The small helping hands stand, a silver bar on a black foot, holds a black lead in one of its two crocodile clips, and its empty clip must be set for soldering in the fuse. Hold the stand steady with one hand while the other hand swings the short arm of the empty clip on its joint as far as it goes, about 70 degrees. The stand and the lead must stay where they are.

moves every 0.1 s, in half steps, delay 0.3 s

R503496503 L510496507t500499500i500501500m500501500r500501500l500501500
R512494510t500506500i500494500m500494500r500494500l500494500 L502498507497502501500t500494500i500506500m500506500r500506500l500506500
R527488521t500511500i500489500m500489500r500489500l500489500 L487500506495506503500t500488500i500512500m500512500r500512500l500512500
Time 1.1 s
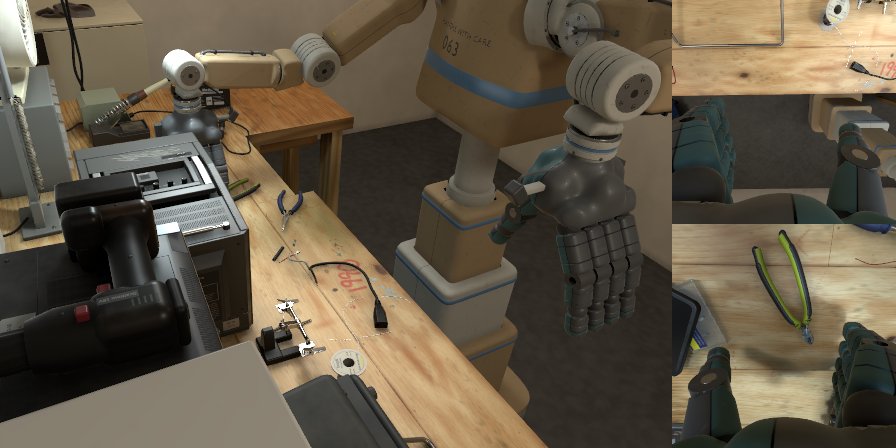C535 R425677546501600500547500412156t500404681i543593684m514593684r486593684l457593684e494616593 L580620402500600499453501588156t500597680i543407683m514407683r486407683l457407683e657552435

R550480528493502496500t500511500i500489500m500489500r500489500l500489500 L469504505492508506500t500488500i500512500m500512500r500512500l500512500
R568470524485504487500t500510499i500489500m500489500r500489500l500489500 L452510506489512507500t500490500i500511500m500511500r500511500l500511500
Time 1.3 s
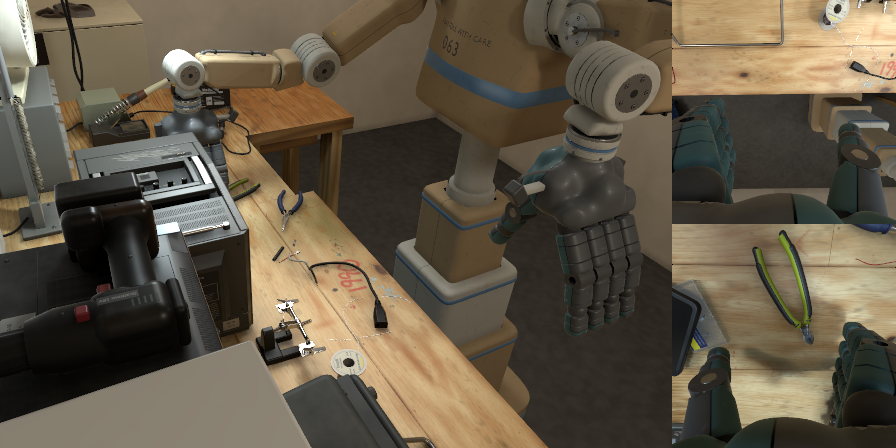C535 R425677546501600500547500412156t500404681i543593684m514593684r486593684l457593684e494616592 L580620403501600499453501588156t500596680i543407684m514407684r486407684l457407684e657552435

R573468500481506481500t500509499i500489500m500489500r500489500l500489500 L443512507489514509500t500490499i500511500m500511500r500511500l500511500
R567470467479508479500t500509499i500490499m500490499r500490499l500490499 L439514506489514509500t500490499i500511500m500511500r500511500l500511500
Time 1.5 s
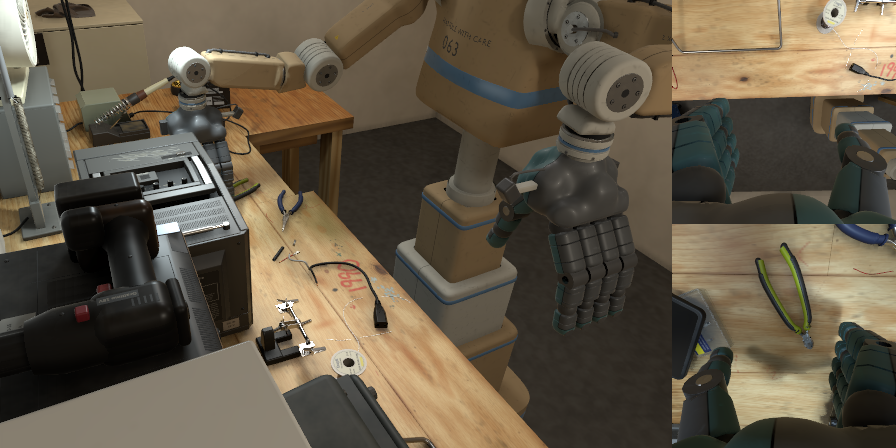C535 R429676549501600500547499412148t500411682i543585684m514585684r486585684l457585684e496620595 L577621402499600497456502590148t500589681i543415684m514415684r486415684l457415684e656557434

R561472442479508479500t500510499i500490499m500490499r500490499l500490499 L439516501487514508500t500490500i500509500m500509500r500509500l500509500
R556474430479508479500t500510500i500489500m500489500r500489500l500489500 L439518501486516510500t500495500i500504500m500504500r500504500l500504500
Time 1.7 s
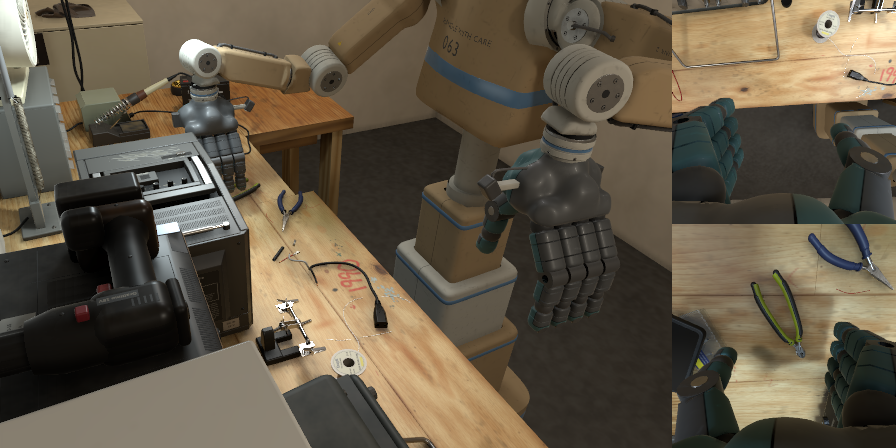C535 R437672550505600493546491411136t500417681i543578684m514578684r486578684l457578684e499626601 L571622403496600493460505592135t500583681i543422684m514422684r486422684l457422684e653568432

R553476427479506479500t500511500i500488500m500488500r500488500l500488500 L441516502486516510500t500496500i500503500m500503500r500503500l500503500
R551478426478506478500t500511500i500488500m500488500r500488500l500488500 L442516503487514508500t500496500
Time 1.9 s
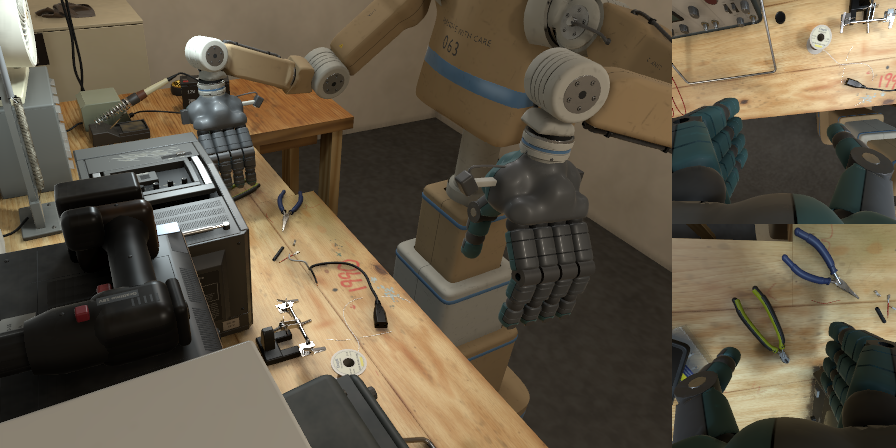C535 R443670547511599487543484411127t500421681i543573684m514573684r486573684l457573684e501628602 L566624403493599490464507593126t500579681i543427684m514427684r486427684l457427684e648578431

R548480427477508480500t500511500i500488500m500488500r500488500l500488500 L442520505489514509500t500501500i500499500m500499500r500499500l500499500
R548482427477508480500t500511500i500488500m500488500r500488500l500488500 L442522505488514511500t500496500i500502500m500502500r500502500l500502500
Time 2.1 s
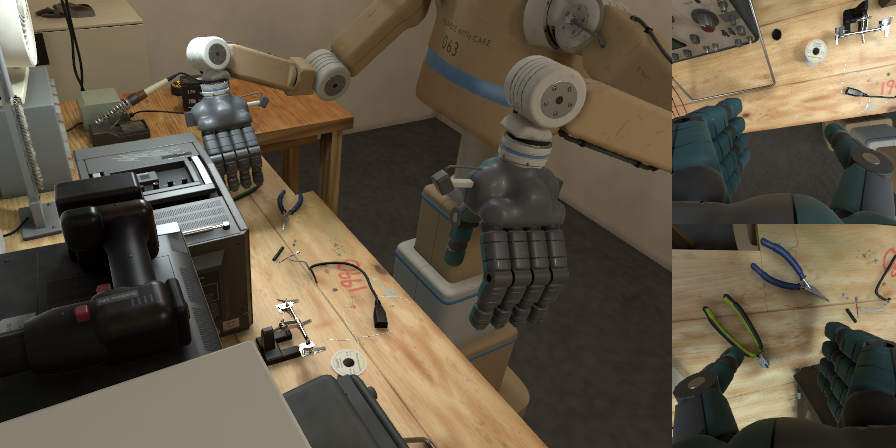C535 R450667537519596477537472412112t500427681i543565684m514565684r486565684l457565684e502628600 L556627402488598485470511595117t500574681i543431684m514431684r486431684l457431684e642587430

R551484426477506480500t500511500i500488500m500488500r500488500l500488500 L445524501486514510500t500498500i500501500m500501500r500501500l500501500
R549486425477508480500t500511500i500488500m500488500r500488500l500488500 L446526499486514510500t500496500
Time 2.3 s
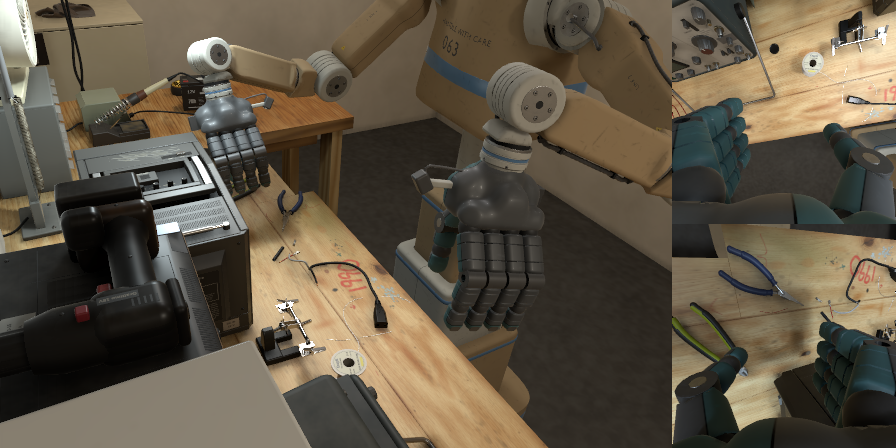C535 R456665529526592469532462413099t500433681i543558684m514558684r486558684l457558684e502628598 L549629402485597481475514596114t500572681i543432684m514432684r486432684l457432684e636594431

R547486425479508481500t500511500i500488500m500488500r500488500l500488500 L446528499487514508500t500491501i500504500m500504500r500504500l500504500
R547490425479508481500t500511500i500488500m500488500r500488500l500488500 L448530500487514508500t500499500i500501500m500501500r500501500l500501500
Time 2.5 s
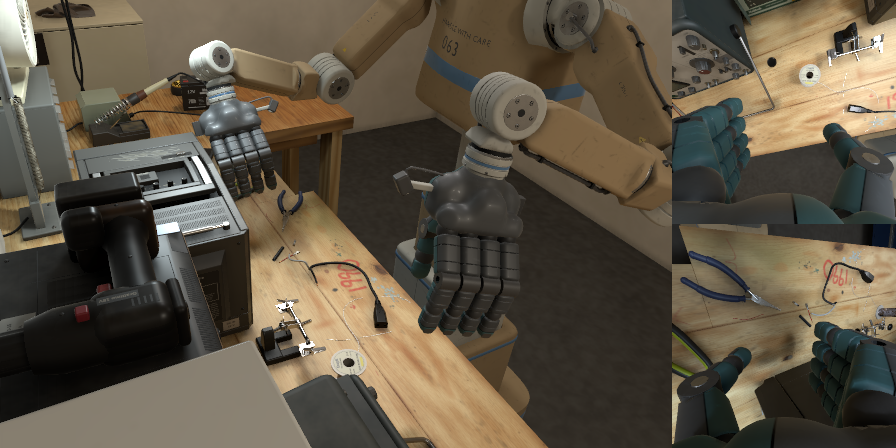C535 R461663520531587461527453416086t500439681i543551684m514551684r486551684l457551684e504628596 L543632402480596478480518596114t500572681i543432684m514432684r486432684l457432684e631601433

R545492424476508482500t500512500i500488500m500488500r500488500l500488500 L448532500488514511500i500499500m500499500r500499500l500499500
R545492424478506483500t500512500i500495500m500495500r500495500l500495500 L450534499488514511500
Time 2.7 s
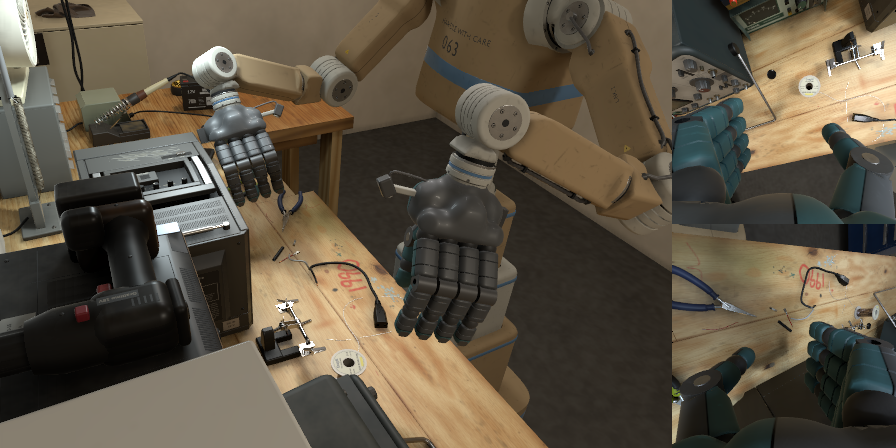C535 R466662511536581454520445419073t500444681i543544684m514544684r486544684l457544684e506629593 L536635401476594475485522596112t500570681i543433684m514433684r486433684l457433684e627607435

R544492422481506486500t500512500i500495500m500495500r500495500l500495500 L452536499486514510500i500499500m500499500r500499500l500499500
R541494418485506489500t500512500 L453538497486514510500
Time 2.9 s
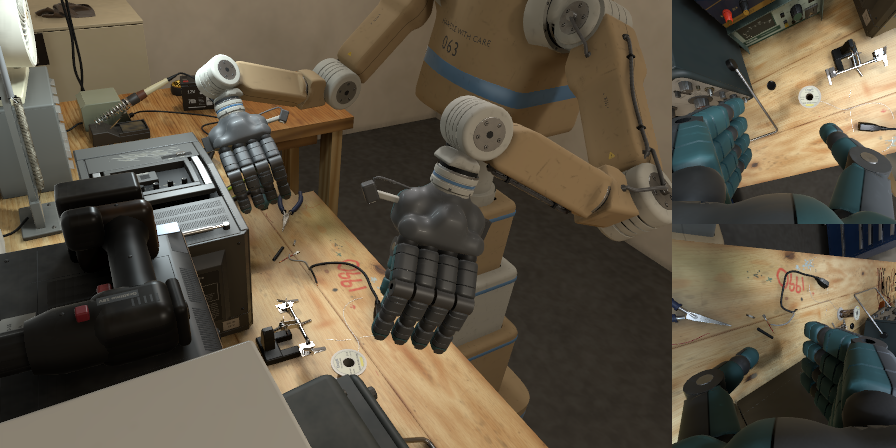C535 R472661502540574447514437423061t500450681i543536684m514536684r486536684l457536684e508629590 L530639401472592472490526596107t500568681i543434684m514434684r486434684l457434684e622613438

R541494418490504493500t500503499 L453538497486514510500
R539494418492502493500t500510497i500494499m500494499r500494499l500494499 L453540497487514508500
